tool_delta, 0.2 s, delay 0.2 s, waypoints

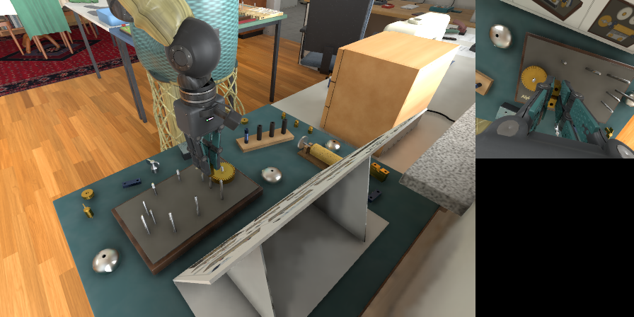R -70 361 411, 0 100 0, -74 0 -67, 14. Base. Camera 470, 0 65 76, 100 1 0

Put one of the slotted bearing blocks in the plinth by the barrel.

R500501510500500499493 B500500500
